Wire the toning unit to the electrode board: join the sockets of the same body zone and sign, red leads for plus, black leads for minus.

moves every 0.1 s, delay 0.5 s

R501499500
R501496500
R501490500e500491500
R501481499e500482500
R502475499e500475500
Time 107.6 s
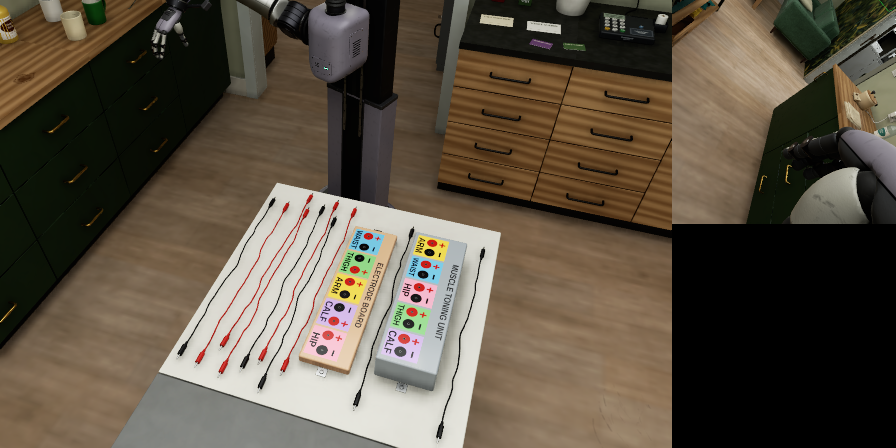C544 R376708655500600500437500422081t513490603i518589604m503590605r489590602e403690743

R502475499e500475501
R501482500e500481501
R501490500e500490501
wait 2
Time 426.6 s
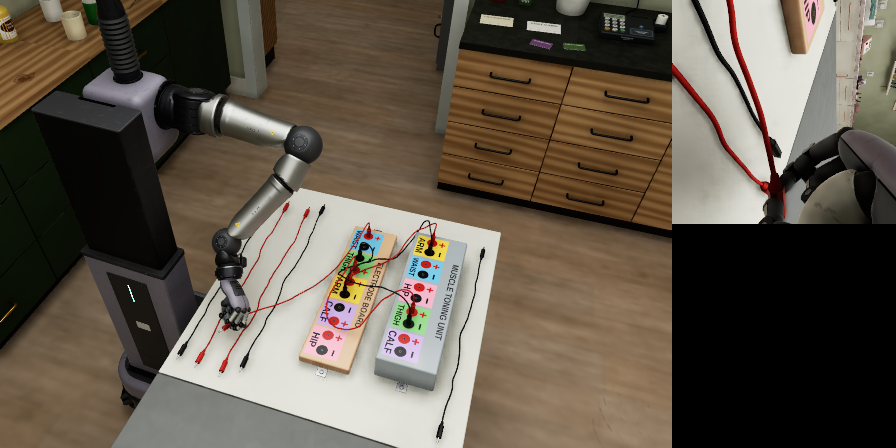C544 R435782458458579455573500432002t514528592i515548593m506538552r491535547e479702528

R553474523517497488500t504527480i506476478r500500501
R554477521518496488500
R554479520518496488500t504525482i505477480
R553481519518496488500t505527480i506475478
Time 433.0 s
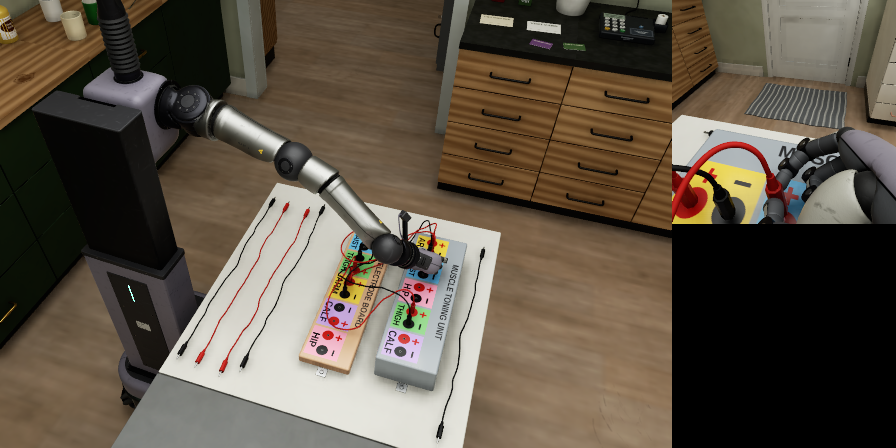C544 R559770501520569570590516459002t514528591i519547593m506538552r491537547e474706518

R494501499498501488500t504518490i503482486
Rt505519489i504481486
hold
hold
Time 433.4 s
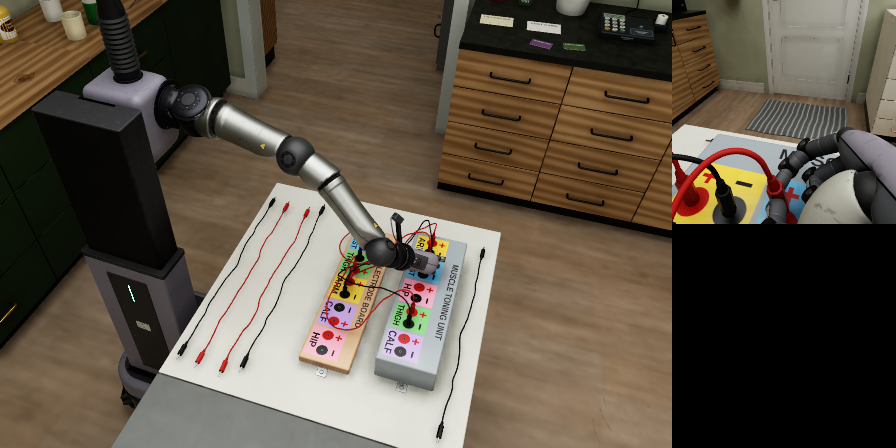C544 R558770502527567570591506460001t513529590i517547593m506538552r491537547e475704520

hold
hold
R498498501t504518490i504482486
R498495501t504517491i504483487
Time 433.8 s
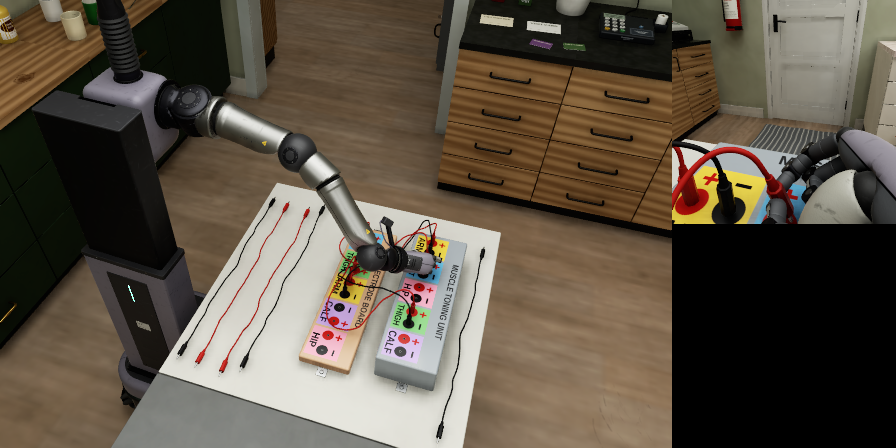C544 R557770501535564568591494459001t513529590i516547593m506538552r491537547e476703521

R499493502i504483488
R499491502t504512494i503487491
R499491502t503508497i502491494
R499493502
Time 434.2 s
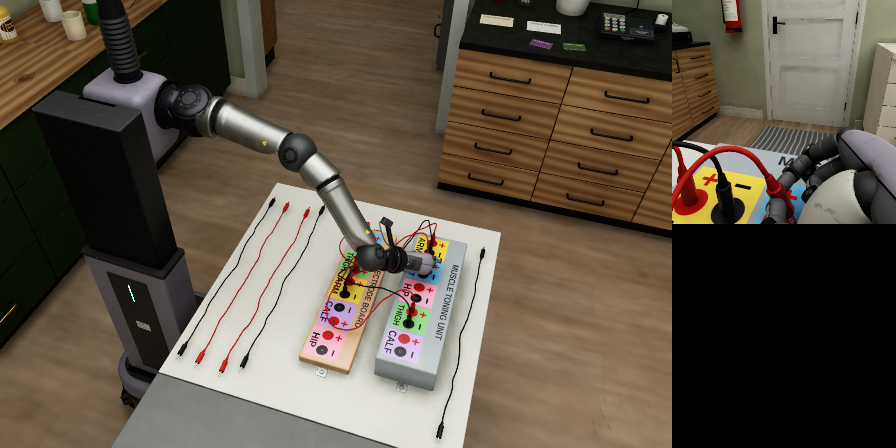C544 R557770501535564568591494459001t513529590i515547593m506538552r491537547e476703521

hold
hold
hold
R498498501
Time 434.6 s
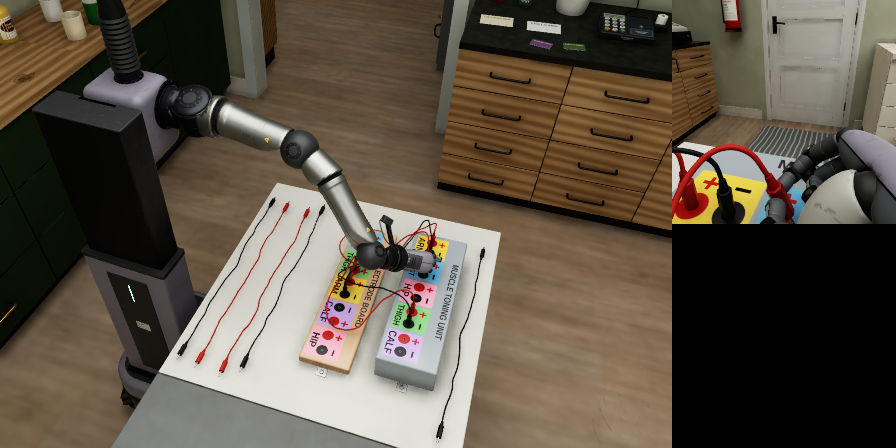C544 R557768501535564568591494459002t514529590i515547593m506538552r491537547e477702523

hold
hold
hold
hold
hold
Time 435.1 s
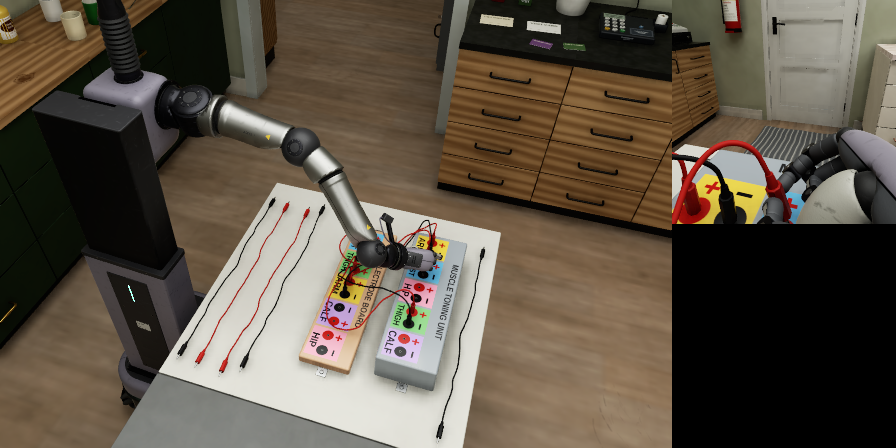C544 R557767501535564568591494459002t515528591i515547593m506538552r491537547e478701524

R499498501
R499497501
hold
hold
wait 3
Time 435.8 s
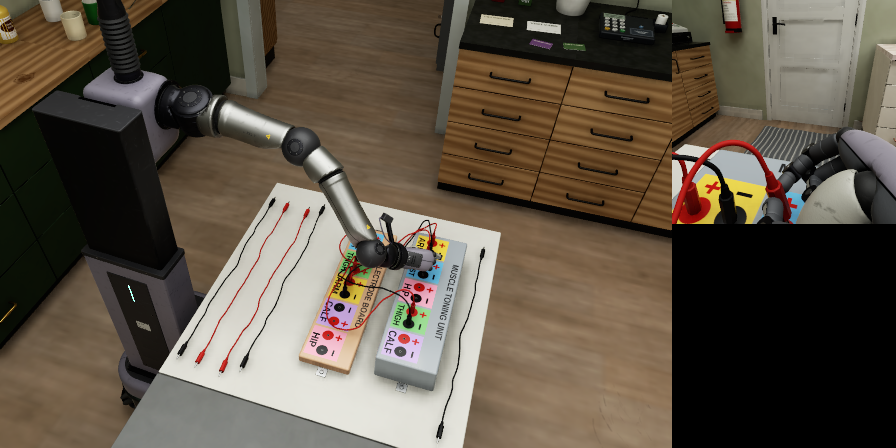C544 R557767501535564568591494459002t515528591i515547593m506538552r491537547e478701525

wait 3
R499498501
Re502504504
Re504508509
Re505511512
Re505513513
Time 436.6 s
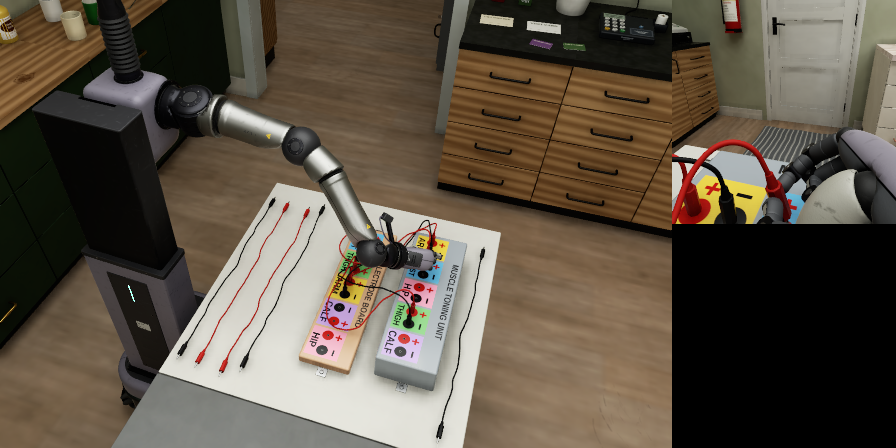C544 R557767501535564568591494459002t515528591i515547593m506538552r491537547e478700525

Re505512512
R499499501e503510508
hold
hold
hold
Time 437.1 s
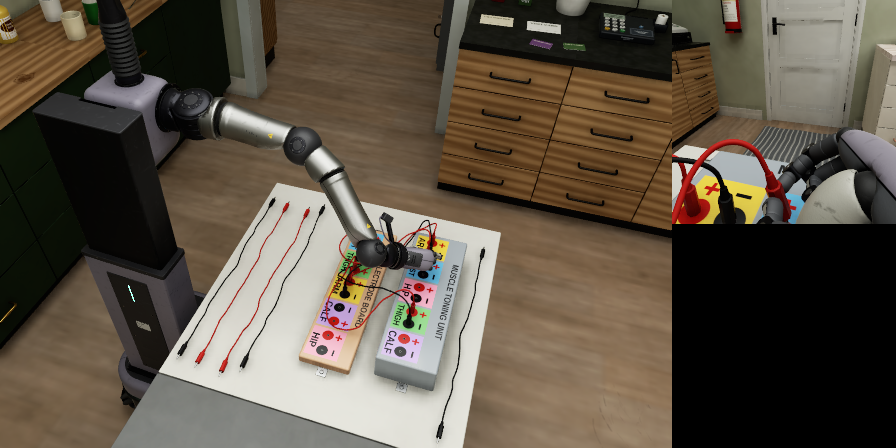C544 R557766501535564568591494459002t515528591i515547593m506538552r491537547e479702527

hold
R502500506
R504502510
R504504510
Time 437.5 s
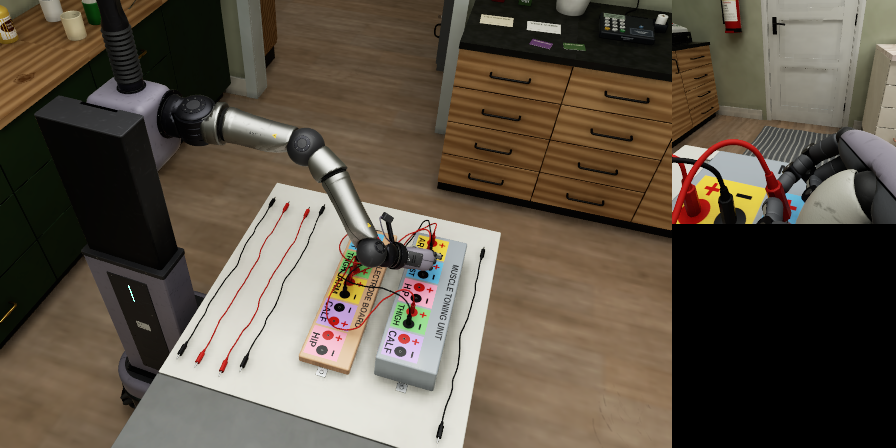C544 R557766501535564568591494459002t515528591i515547593m506538552r491537547e480705531

R503505507
hold
hold
hold
R499499502
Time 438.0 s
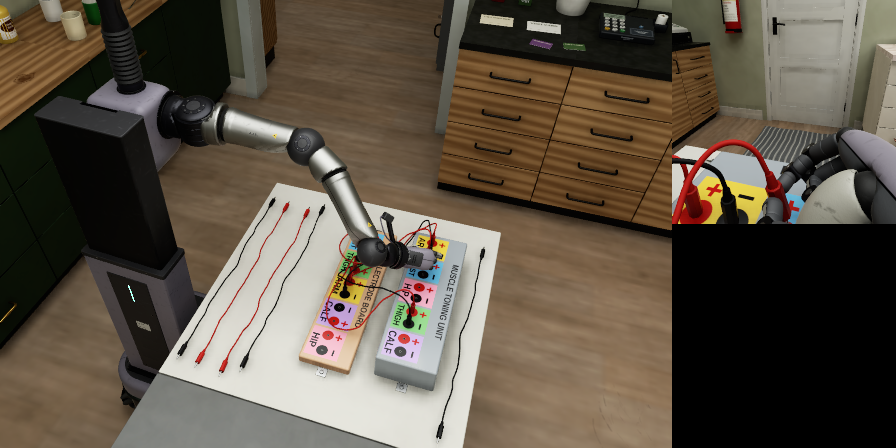C544 R558767502535564568591494459002t515528591i515547593m506538552r491537547e480706531

hold
hold
R498501500i502490494
R498503500t500510496
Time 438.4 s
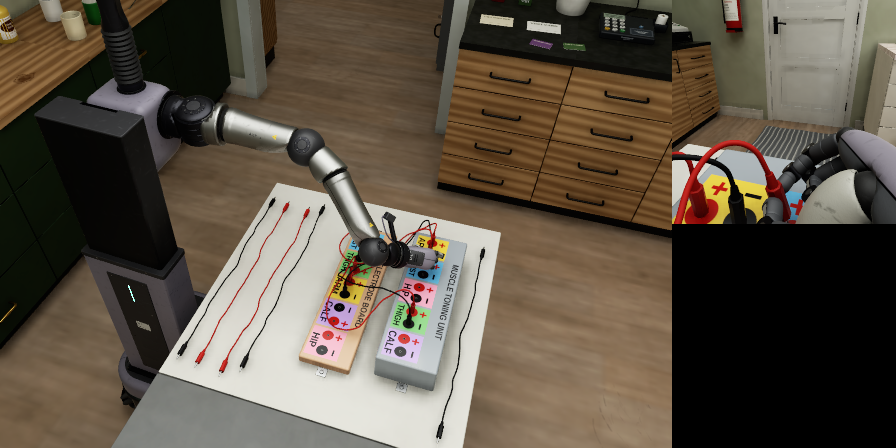C544 R559768504535564568591494459002t515528591i515547593m506538552r491537547e480706531

R497505499
R497505499
R497504498503500498500i502490493
R497503498507500496500t501511495i502489493
R497502496512500494500t502513494i503487491
R496502495515500493500t502514493i503486490e486516472
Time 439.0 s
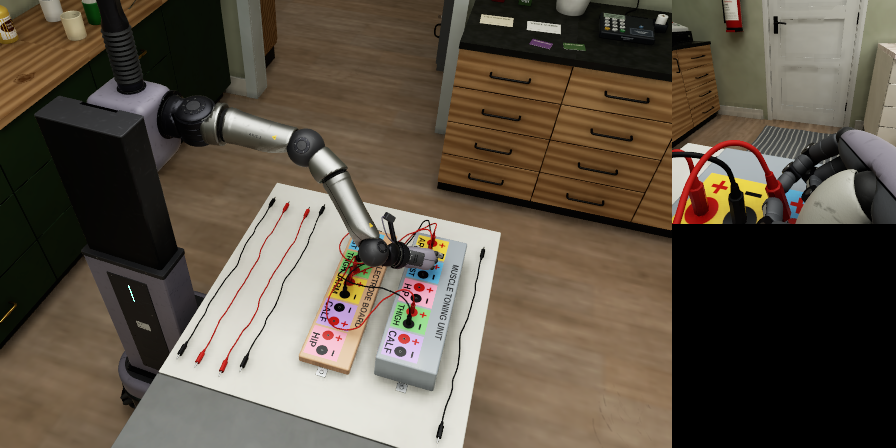C544 R559769504535564568591494459002t515528591i516547593m506538552r491537547e480706530

R496502494517500491500t502516492i504484489
R496502495517500491500t502518490i504483487
R496502496513500493500t502519490i504481486
hold
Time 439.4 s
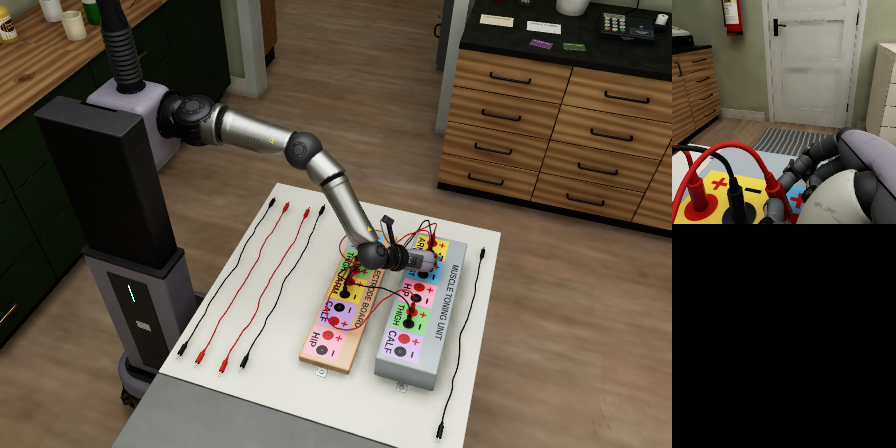C544 R558770504537561570591493459002t515528591i515547592m506538552r491537547e479707527

hold
Rt502519489
hold
hold
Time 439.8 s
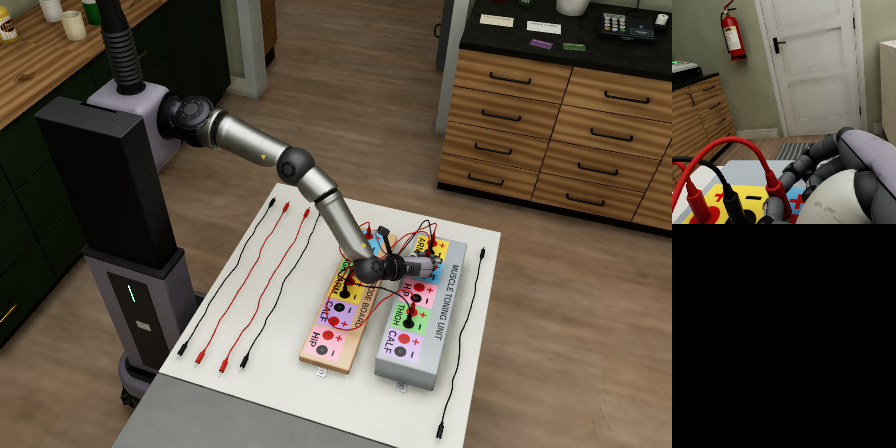C544 R558770502541545579590492458002t515528591i515547592m506538552r491537547e474712518

R498502500
hold
R498503501
hold
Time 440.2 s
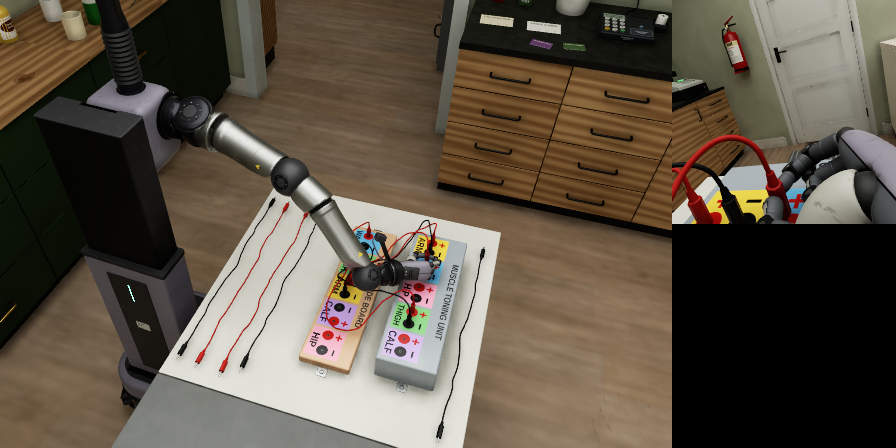C544 R558770502543538582590492457002t516529591i516547593m506538552r491537547e471716515

R499504501
hold
hold
R499500501t501517491i504483487
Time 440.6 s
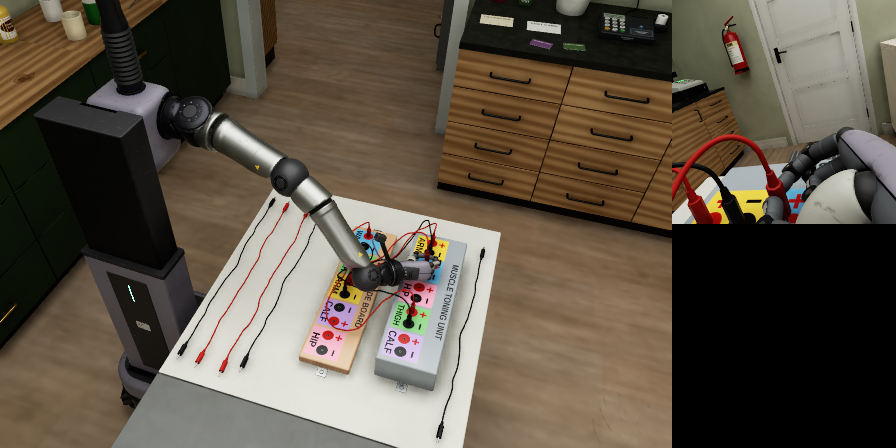C544 R558770502543538582590492457002t516529591i516547593m506538552r491537547e471716515

Rt501518490i504482486
Rt501519490
Rt501517491i504483487
R499500501498500497500t500513494i503487491
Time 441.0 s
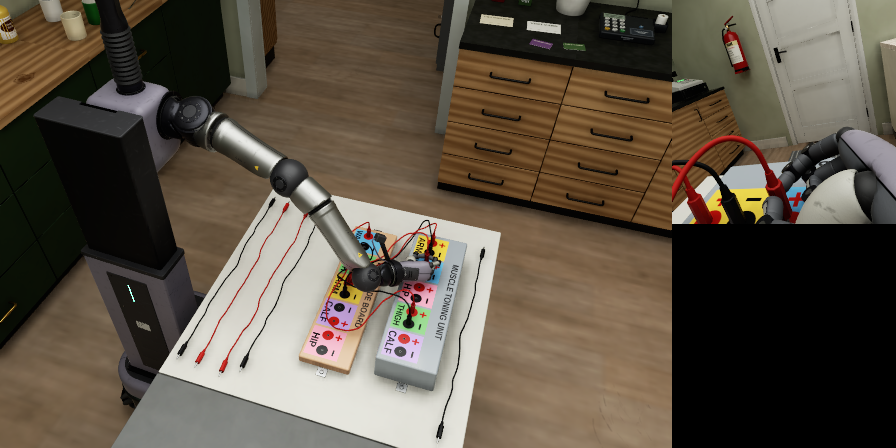C544 R557770502543538582590492457001t516529591i516547592m506538552r491537547e471717515

R498501501496500491500
R498503501495501489500i503486491
R498503501496501491500t501516491i504484488
R498504501t500519489i504482486
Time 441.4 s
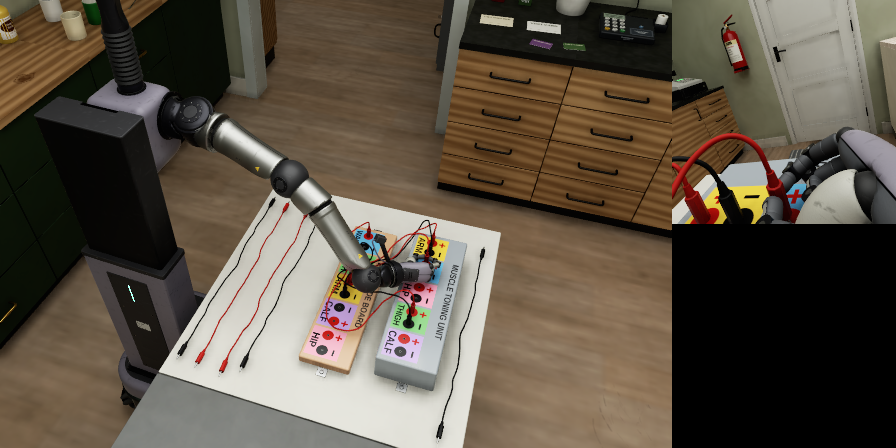C544 R557771501543538582590492457001t516529591i515547592m506538552r491537547e471717515

R499504501t501521487i505480484
R499505500t501523485i505479482
Rt502525483i506477479
Rt501526482i506476478
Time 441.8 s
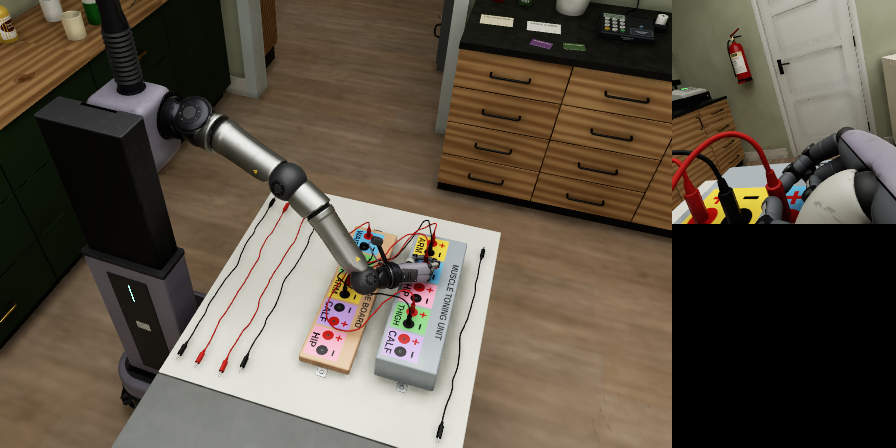C544 R557771501546537581589483457002t516528591i515547592m506538552r491537547e470718514

hold
hold
R499500501
R499498501500500500500t500520488i505480484
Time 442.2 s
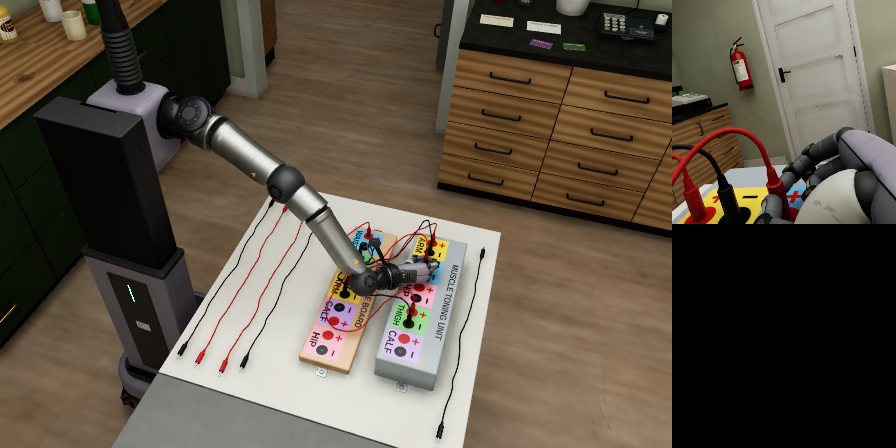C544 R557772501547537580588480457001t517529591i516547592m506538552r491537547e469720513

Rt500507497i502492496
R499497502t500499500i500501500
Rt500498500i499502500
Rt500497499i499503499
R499498502t500496499i499503499
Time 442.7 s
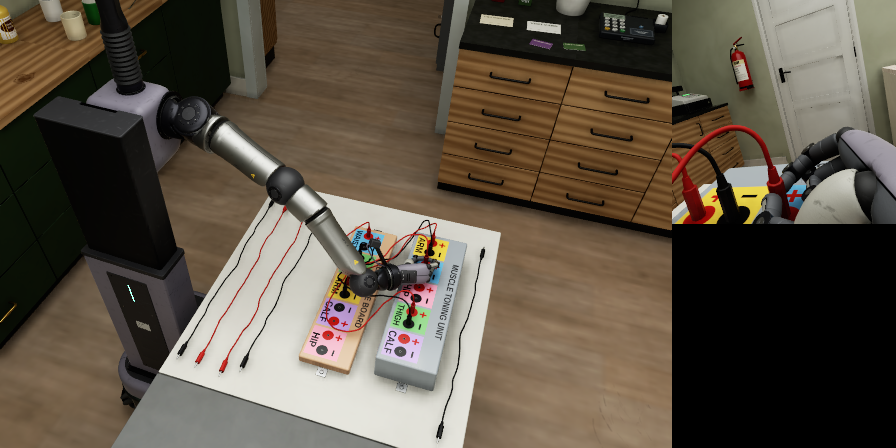C544 R557772501547537580588480457001t517530591i516547592m506538552r491537547e469721513

Rt498494500i499507499m500499504r500499504
Rt497497500i499505500m500499505
Rt498500500m500500505r500497506
Rm500500505r500498505
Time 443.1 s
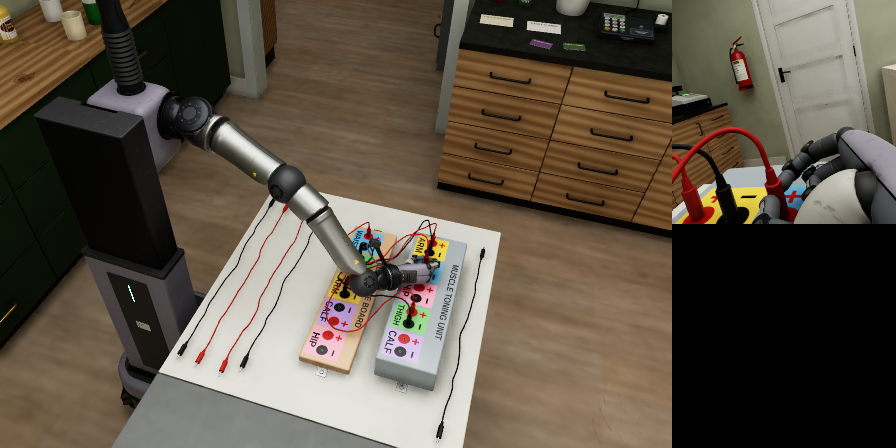C544 R557772501547537580588480457004t518527591i516549593m506538552r491537547e469720513

Rt499501500m500500504
R499496501502500503500m500499504r500500502
R499493502504501506500
R499490502507501509500r500500501
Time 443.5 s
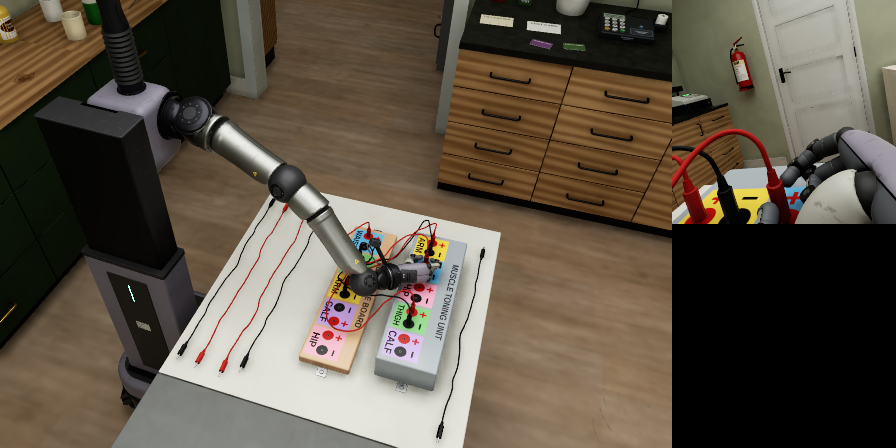C544 R557772501547537580588480457011t516522591i514555592m506537556r491536550e469719514

R499490502508502510500
R499490502508502510500
R499491502506502509500
R499493502504501506500
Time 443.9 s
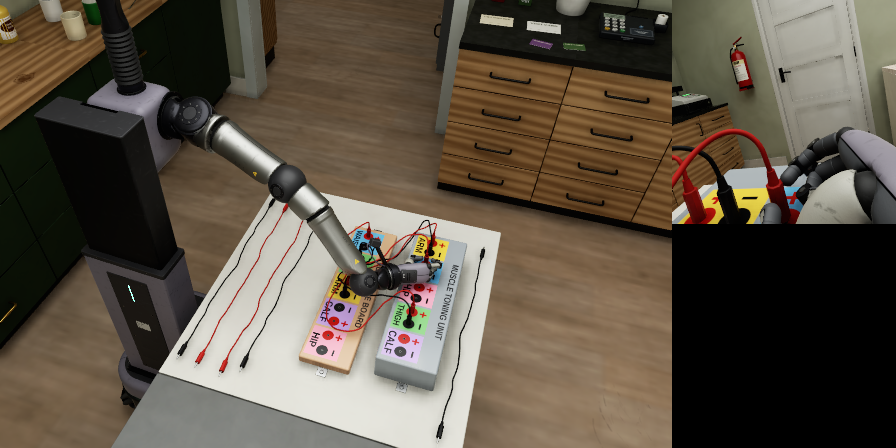C544 R557772501547537580588480457010t515523591i514555592m506537561r492534554e470719514

hold
hold
hold
hold
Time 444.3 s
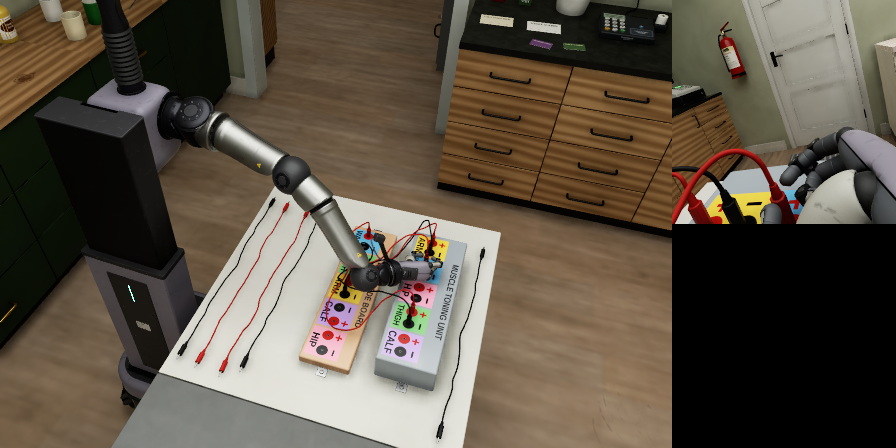C544 R557769502545535582589493455010t514523591i514555592m506537562r492534555e472714516

R499497502
R500496502t500504500i500495500
R500496502t500505500i501495500
Ri501494500
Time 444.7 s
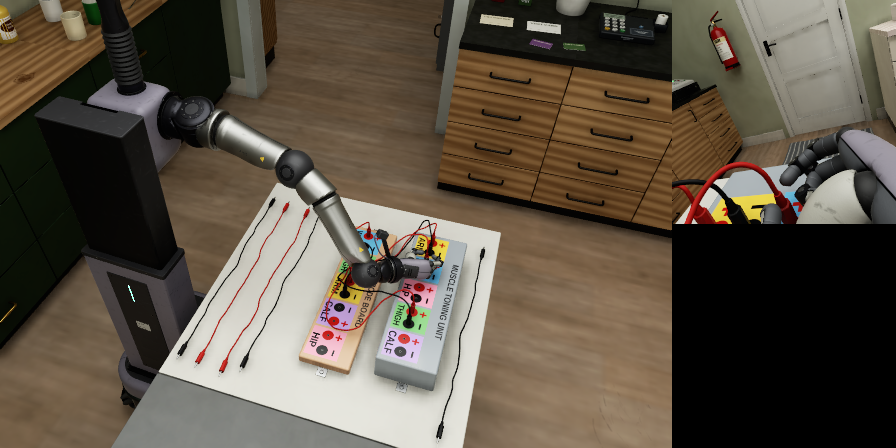C544 R557767502544534583589500454010t514523591i514555592m506537562r492534555e474712518

Ri500495500
Ri500497500
Rt500501500
Rt500503500
Rt501501498i501497498
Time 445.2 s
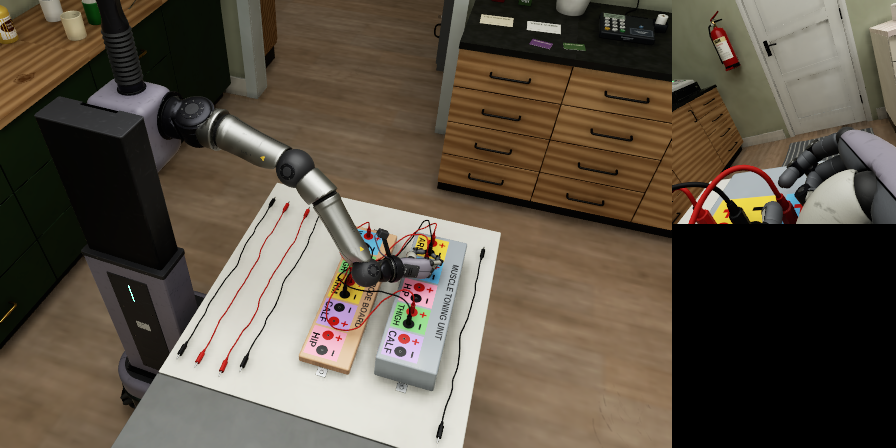C544 R558767502544534583589500454006t514526591i515552592m506536562r492534555e474712518

Rt501505496i502492495m500500498r500500498
R499500501t500502500i500501500m499500500r500500501
R498502501t500503500i500499500r501500500
R497503500t500506498i500495498m500500498r500500498
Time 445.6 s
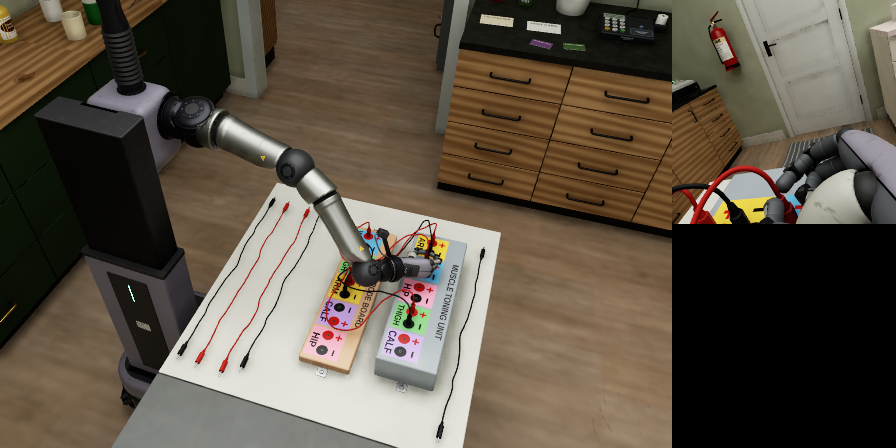C544 R558767502544534583589500454001t514528591i515548592m506536562r492534555e474712519

R498504500t500508496i501492496
R498504500t500505497i501494497
R499505500t500504498i501496498m500500497r500500498
R499506500t500504499i501496499r500500498
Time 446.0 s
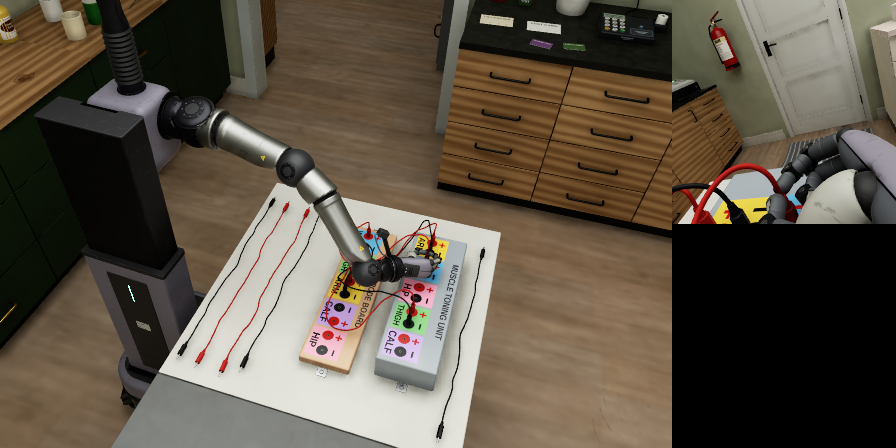C544 R558767502544534583589500454000t515530589i516545590m505537561r492534555e474712518

R499507500m500500497r500500498
R499507501m500500497r500500498
R499507502500500501500t499503499i500497499r500500498
R498507501i500498499m500501498r500501498
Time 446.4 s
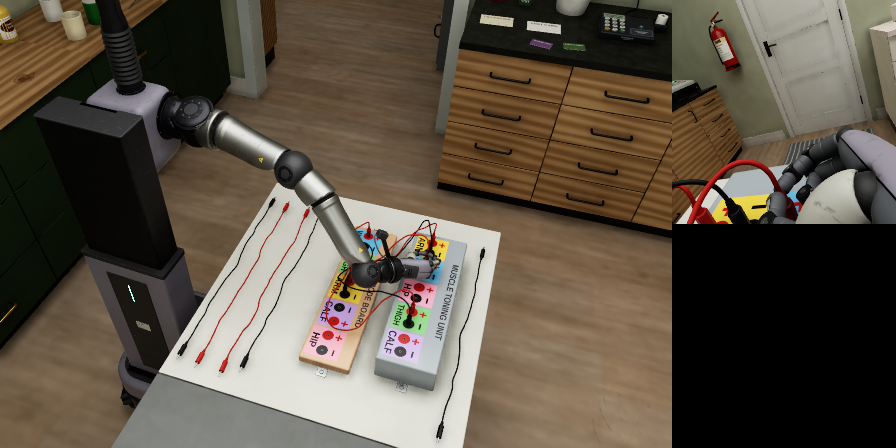C544 R557767502544534583589499454000t515532589i516545591m505537559r492534553e473713517

R498506499t499502499m500501500r500501500
R498505498m500500502
R499506497t499501500i500499500m500499503r500500502
R500506498m500499503r500500502
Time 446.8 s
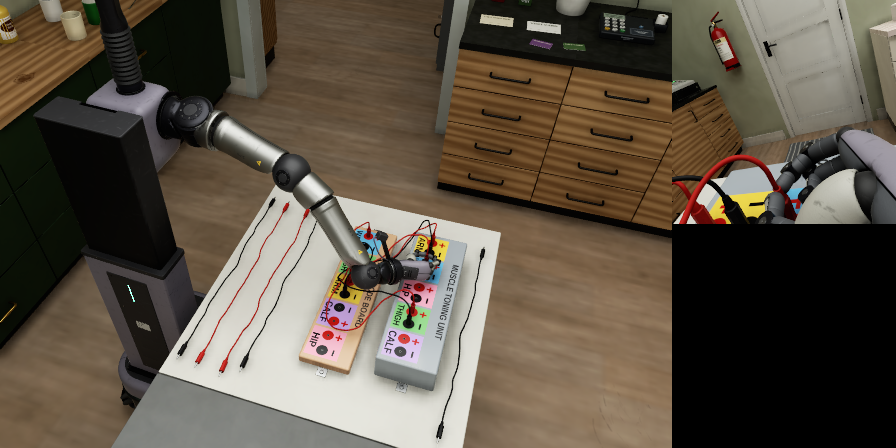C544 R557768502544534583589499454000t516531590i516545591m505537556r492534550e473714516

R500506499
R500506500t499503499i500498500
hold
R499506500
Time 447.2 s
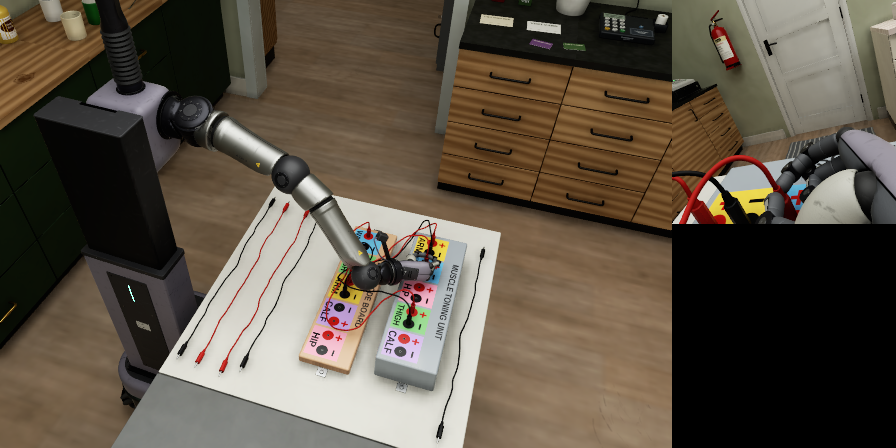C544 R557769502543534584589499454000t516531590i516546591m505537555r492535549e472715516

Ri499499500
Rt498502499
Rm500500501r500499501
R498504500500500501500t499502499i500500501
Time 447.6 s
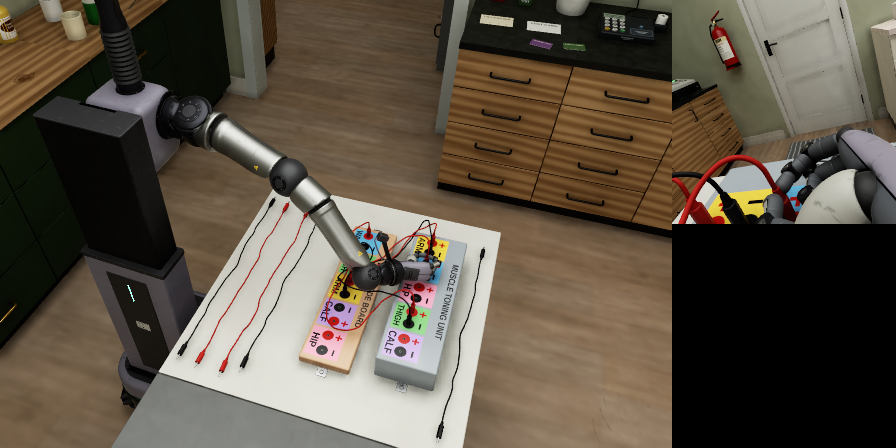C544 R558769502543534584589499454000t516530591i517545591m505536558r492535551e471716515

R498501500500500500500t499499499i499504501m500500502r500499502
R498499501t499496500i499509501m500500502r500500503
Rt499495500i498510501m500500502r500500503
R497493498t499495500i498509501m500500502
R494483493t499496500i499503500m500500502
R490468488t500499500
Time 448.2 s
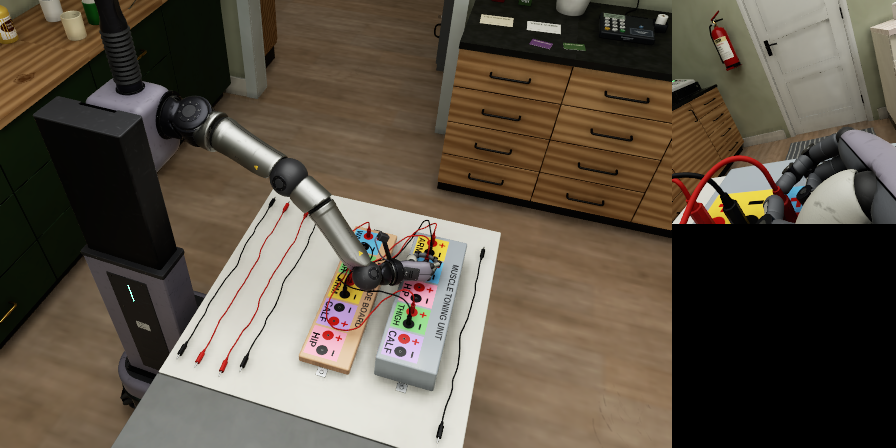C544 R558769502543534584589499454000t515529591i516545590m505536559r492534552e471716515

R489454484
R490447485
R492448489
R494459493
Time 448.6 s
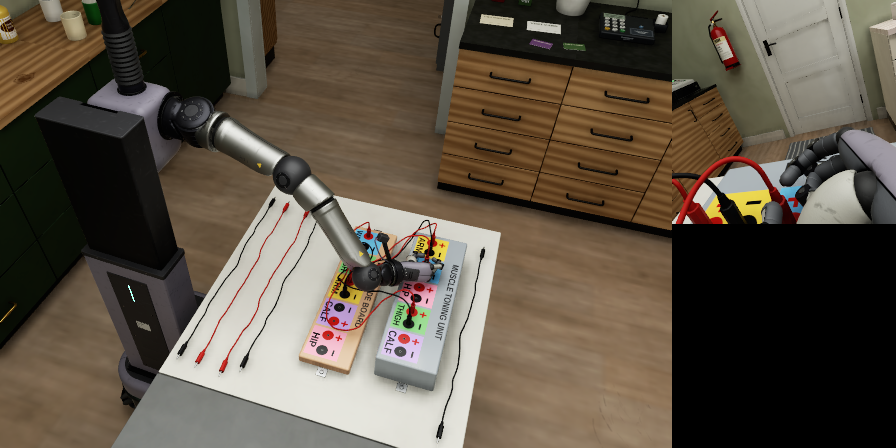C544 R558769501543534583589499454009t514524590i514555591m505536561r492534555e472715516

R496475497
R498488499
R499495501
hold
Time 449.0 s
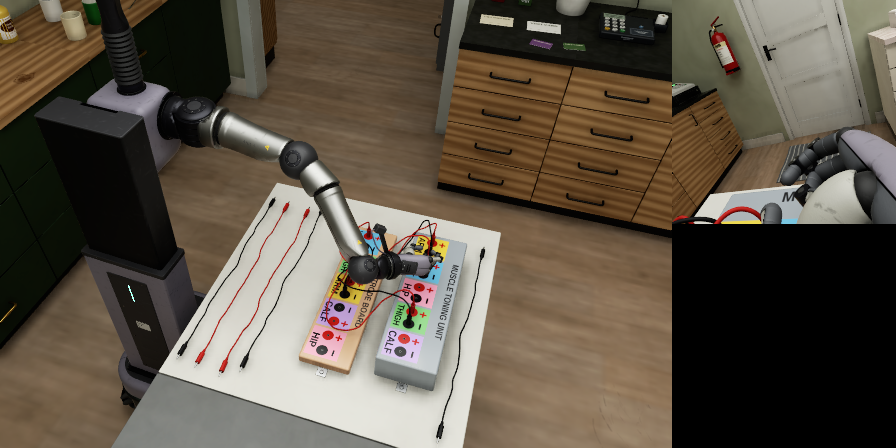C544 R555755496543534583589500454010t515524590i514556591m505536562r492534555e476708522

hold
hold
R499500501e498497495
Re497493492
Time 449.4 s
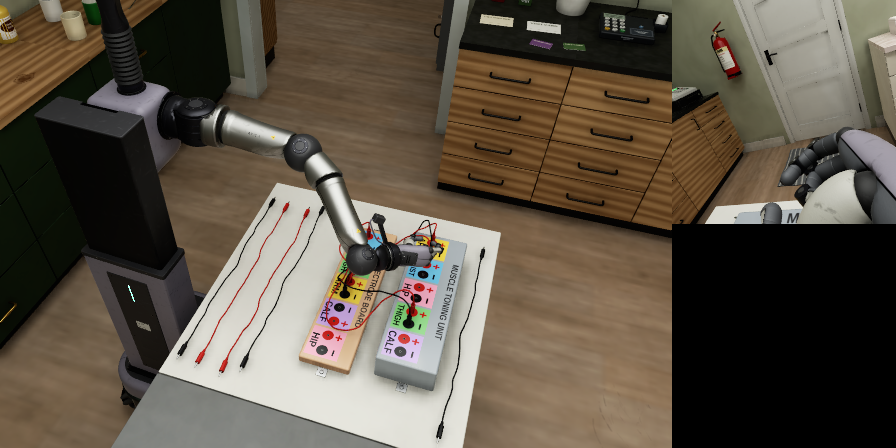C544 R554747494543534583589499454010t515524590i514556591m505536562r492534555e479707527

Re495488489
Re494485487
Re494485486
R499498502e494488488
hold
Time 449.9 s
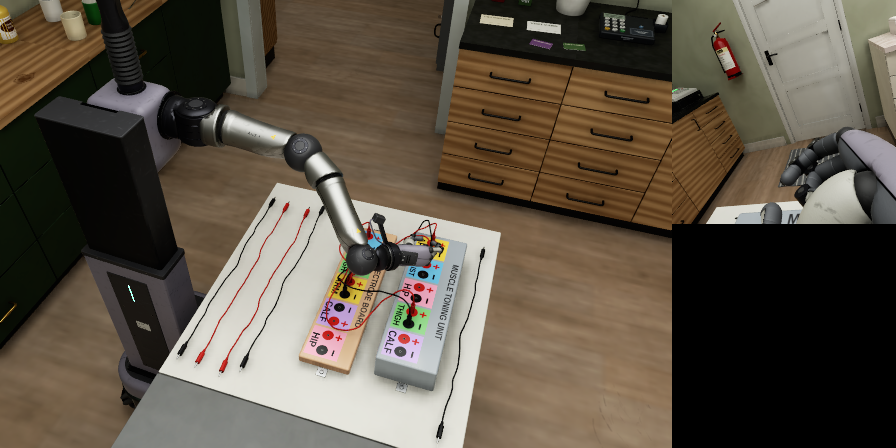C544 R554747494543534584589499454010t515524590i514556591m505536562r492534555e479707527

hold
hold
hold
R491501510499500501500
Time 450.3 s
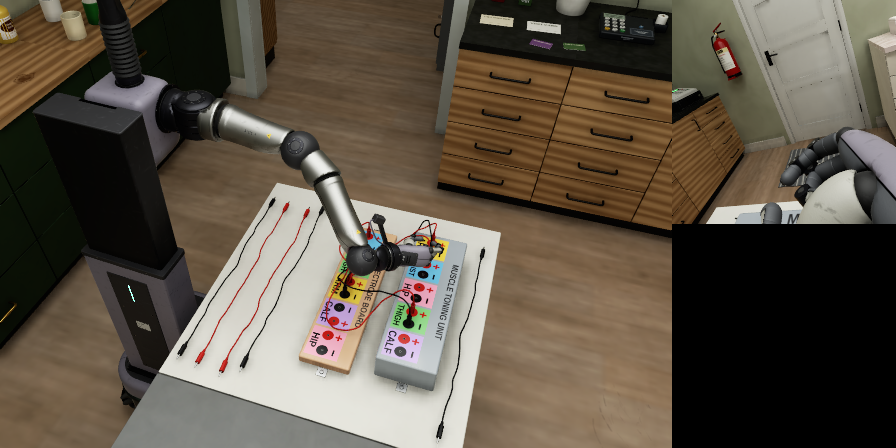C544 R554747494543533584589499454010t515524590i514556591m505536562r492534555e477702523

R481503520498500502500
R469505533495501503500
R460505542492501504500
R454505548490501505500e513496575
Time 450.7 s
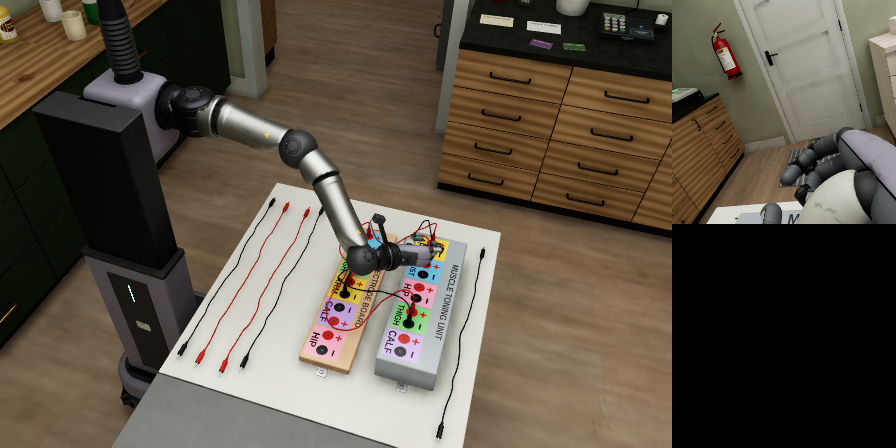C544 R554747494543534584589499454010t515524590i514556591m505536562r492534555e476700522

R451504550488501506500e507494572
R451504551487501507500e500495572
R451505551487501507500e495494568
R451506551486501508500e489496568
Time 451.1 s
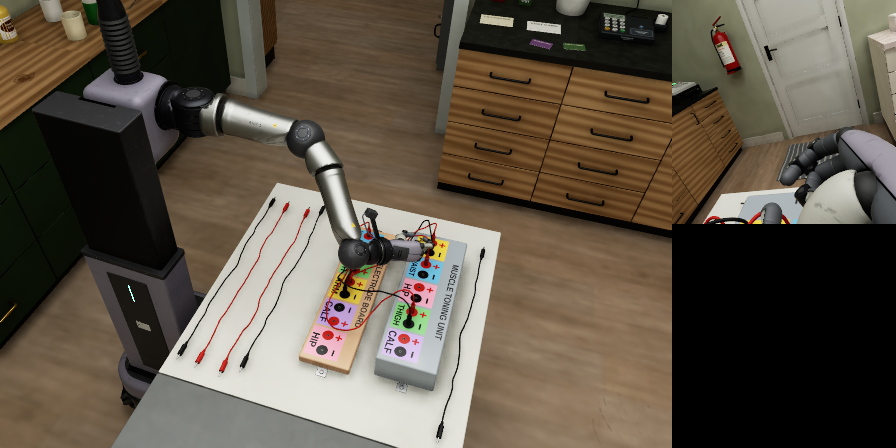C544 R548749500543537582589500454010t515524590i514556591m505536562r492534555e480700531

R451508551486501509500
R451510551485501509500
R451514551485501509500
R452520549485501509500
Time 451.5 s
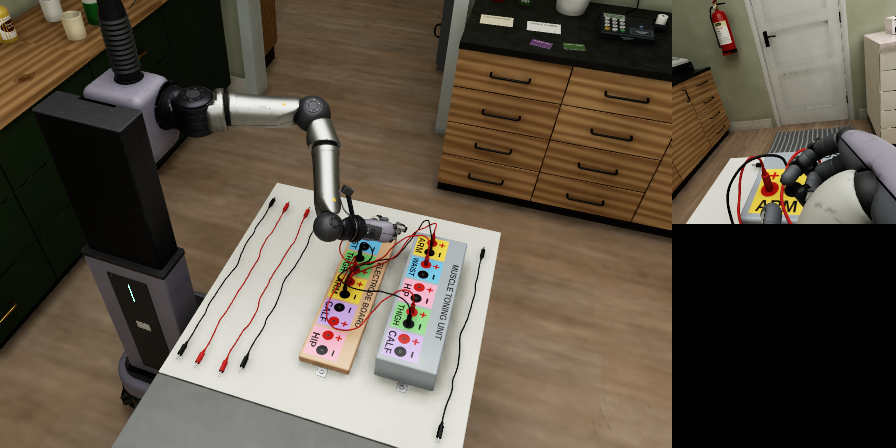C544 R533751516542550576588500452010t515524590i514556591m505536562r492534555e483699555

R454524547486501509500e466495555
R456529545486501509500e463497550
R457533543487501508500
R458536542488501508500
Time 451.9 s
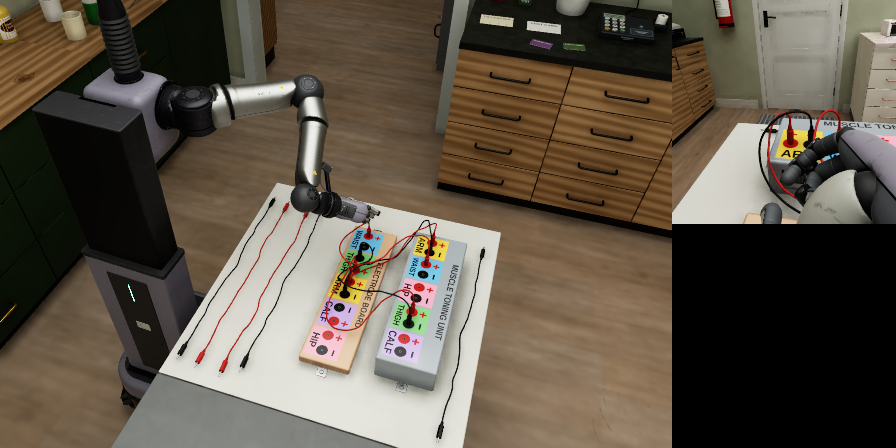C544 R517755532538566565587500450010t515524590i514556591m505536562r492534555e479697577

R459538541489501507500e460500537
R464538536490501506500e464505530
R470538529492501505500
R480535519
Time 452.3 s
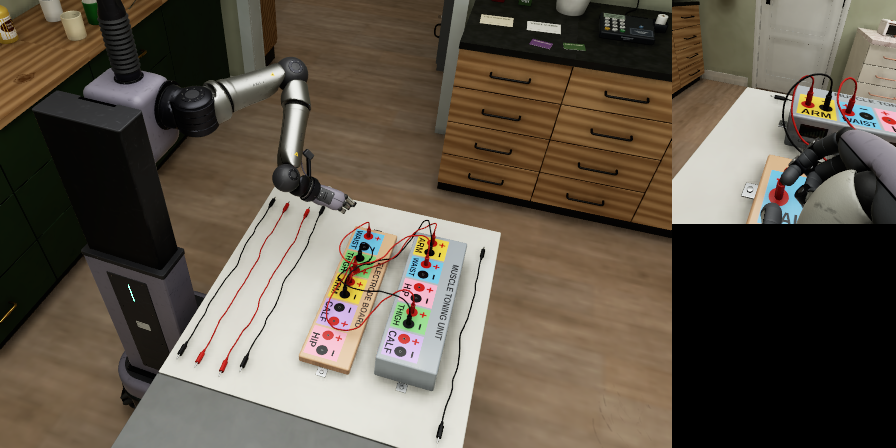C544 R502763547532579553586500448010t515524590i514556591m505536562r492534555e468695596

R488529510
R495519504
hold
hold
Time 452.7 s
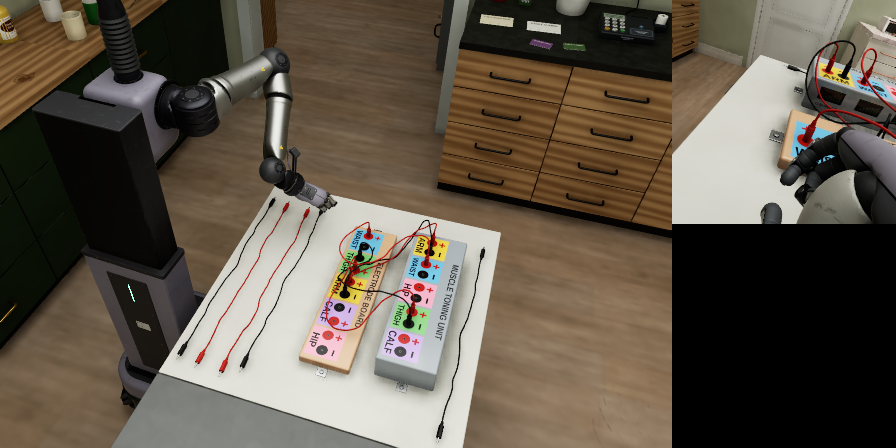C544 R490776559527587543585500447010t515524590i514556591m505536562r492534555e456695608

hold
hold
hold
hold
